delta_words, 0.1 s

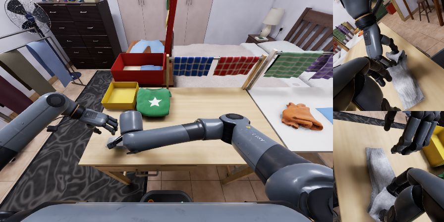R -155 534 236, 20 95 -24, -60 31 74, 23, tips 17 27 124, 25 67 125, 6 67 124, -14 67 121. L -295 494 282, 6 100 0, -100 6 -1, 56, tips 17 -10 124, 27 -82 124, 6 -83 125, -16 -83 121. Base. Head 0 50. Camera 1349, 0 77 64, 100 0 0

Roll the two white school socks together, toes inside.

R left 3 down 2 away 4 tipaway 4 tipleft 4 open 7t500497500i500503500m500503500r500502500 Lt500500500i500500500m500500500r500500500 B500500500
